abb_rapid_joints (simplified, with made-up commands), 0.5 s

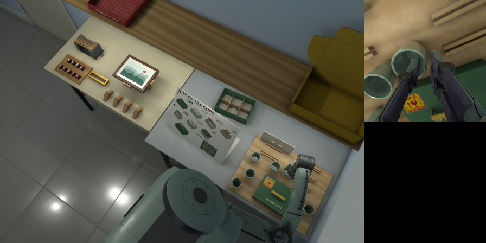R joints 84 95 -80 106 98 -99 -139, 638 -245 76, 0 0 -100, -30 -95 0, 17. Torso joints 609. Base. Camera 39 -130 1763, 25 30 -92, 65 -76 -7
MoveAbsJ [83.9,94.9,-79.6,106.0,97.8,-98.7,-139.2], v10, fine, tool0;
g_MoveTo 17.0;
Set_torso [608.6];
Set_base [0.0,0.0,0.0];

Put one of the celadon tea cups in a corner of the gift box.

MoveAbsJ [83.9,94.9,-79.6,105.9,97.8,-98.7,-139.2], v10, fine, tool0;
g_MoveTo 0.0;
Set_base [-0.2,0.0,0.0];
